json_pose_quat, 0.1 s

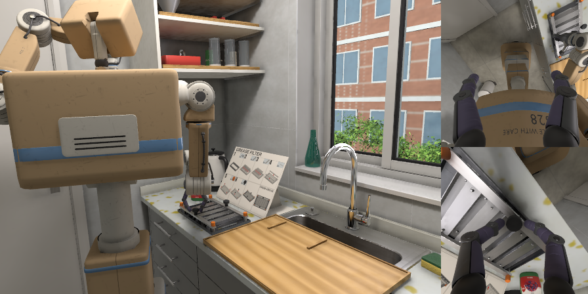R 322 -282 61, 0 0 -100, 40 91 0, 34, tips 0 -26 146, 0 25 146. L 284 15 504, 0 0 -100, 0 -100 0, 126, tips 0 75 146, 0 -74 147. Base. Camera -926 -156 552, 97 -19 -17, -20 -98 -4
{"right": {"position": [0.322, -0.282, 0.061], "rotation": [0.001, 0.207, 0.978, -0.002], "gripper": 0.034, "thumb": [0.000, -0.026, 0.146], "index": [0.000, 0.025, 0.146]}, "left": {"position": [0.284, 0.015, 0.504], "rotation": [0.001, -1.000, 0.000, 0.001], "gripper": 0.126, "thumb": [0.000, 0.075, 0.146], "index": [0.000, -0.074, 0.147]}, "base": [0.000, 0.000, 0.000]}

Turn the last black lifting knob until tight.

{"right": {"rotation": [0.001, -0.040, 0.999, -0.001], "thumb": [0.000, -0.025, 0.146]}, "left": {"rotation": [0.001, -1.000, 0.000, 0.000]}}
